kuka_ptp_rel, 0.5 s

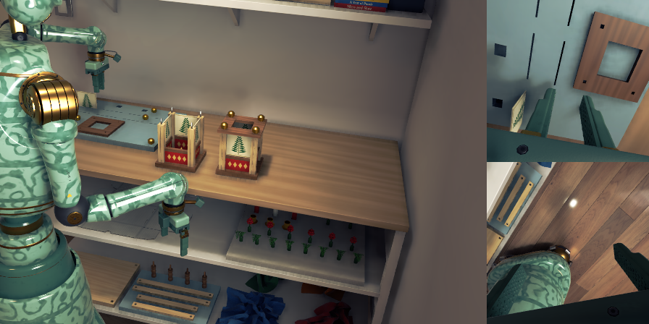R joints 6 -1 11 102 137 123 126, 371 -297 681, 0 0 -100, 0 -100 0, 110. L joints 97 74 -96 90 120 -99 -5, 469 482 933, 0 -1 -100, -78 -63 0, 32. Torso joints 306. Base. Camera -242 -1365 1625, 56 68 -47, 79 -61 6

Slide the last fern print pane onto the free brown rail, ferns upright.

L: PTP_REL {A1 -5.14, A2 1.58, A3 2.81, A4 -20.50, A5 1.22, A6 3.07, A7 -24.22}
